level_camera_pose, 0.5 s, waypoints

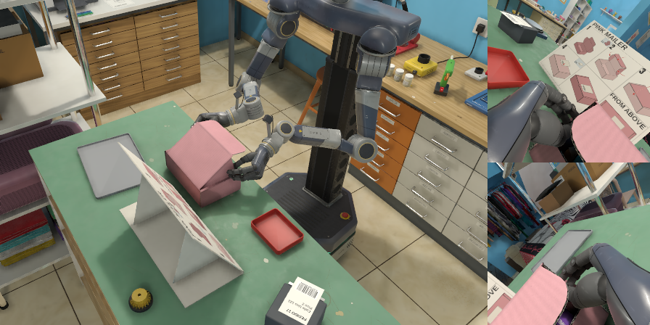R -143 974 1220, -50 30 -81, -85 0 52, 0, tips 15 39 124, 25 55 126, 7 54 125, -10 43 56, -22 42 51. L -16 975 1040, -94 29 -20, -21 0 98, 0, tips 14 -39 124, 25 -54 125, 6 -54 125, -10 -43 56, -22 -42 51. Base. Camera 1068, 2 67 74, 100 -3 0
R464744555450530419415500552000t500500500i500500500m500500500r500500500l500500500 L496744510406529480479500598000t500500500i500500500m500500500r500500500l500500500 B500500500

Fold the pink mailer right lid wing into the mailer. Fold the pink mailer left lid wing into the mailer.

R465744554451531418414500551012t500493500i500508500m500508500l501500500 L496745510407531481480500598012t501507500i500492500m501492500r500500501
